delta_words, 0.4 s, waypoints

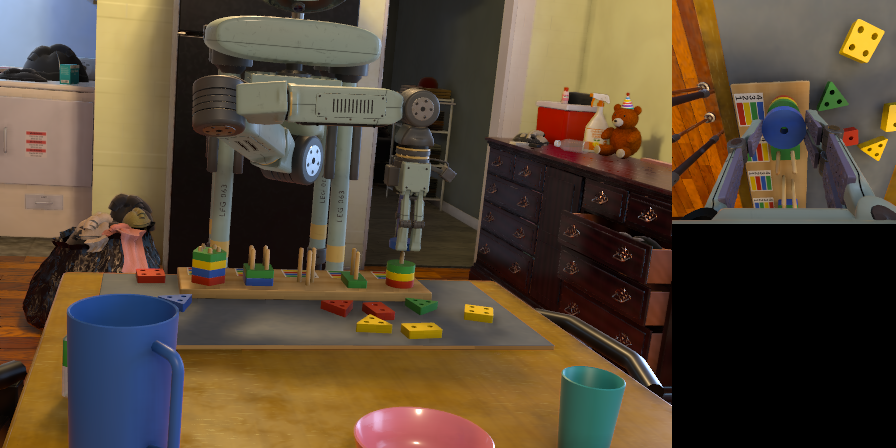R 158 331 1541, 0 100 0, 17 0 -98, 52. Base. Camera 451, 2 20 98, 100 -8 0

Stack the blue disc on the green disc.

R down 10 close 8 B500500500
